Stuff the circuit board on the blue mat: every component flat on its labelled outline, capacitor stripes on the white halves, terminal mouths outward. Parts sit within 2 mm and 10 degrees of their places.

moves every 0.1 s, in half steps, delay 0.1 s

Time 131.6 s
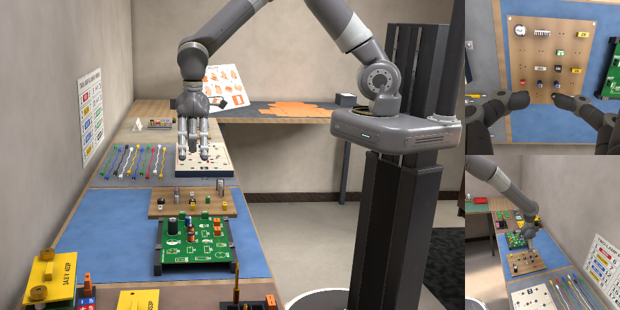C517 R469595569500600497511497401031t500471658i530624658m500526660r470625657e544466593

R500502500
R500510500
R500522500
R500544500
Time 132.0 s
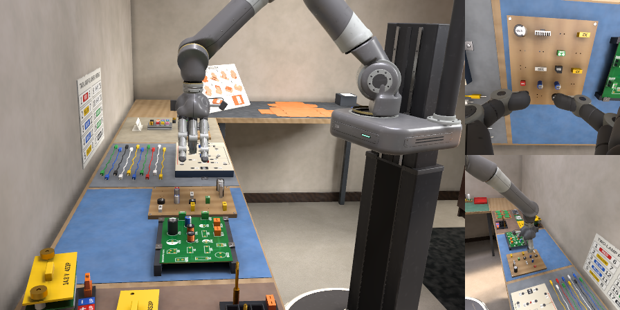C517 R469597569500600497511497401031t500471658i530623658m500526660r470625657e544466593

R500562500
R500570500
R500572500
R500574500
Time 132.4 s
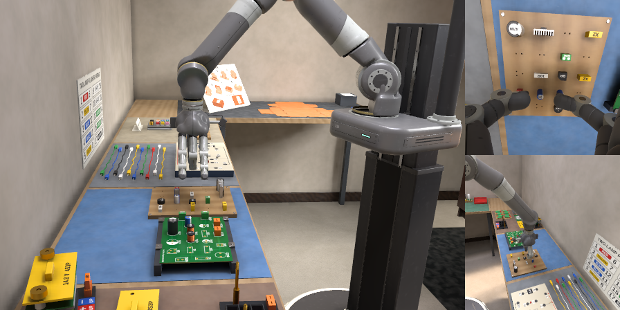C517 R469613569501600497511497401031t500471658i530623658m500526660r470625657e535474593

R500574500
R500568500
R500558500
R502538500
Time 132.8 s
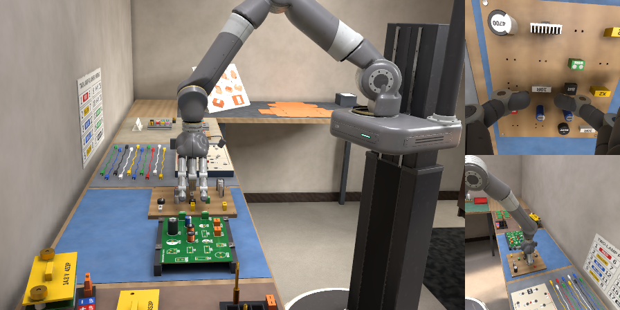C517 R469627569501600497511497401031t500471658i530623658m500526660r470625657e530481592

R502520500
hold
hold
hold
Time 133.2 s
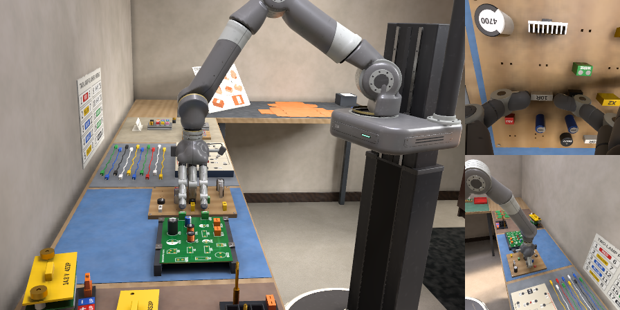C517 R469631569500600497511497401031t500471658i530623658m500526660r470625657e527484592

R500500500t500504500m500495500
hold
Rt500504500
Rt500504500m500495500
Rt500499500m500499500
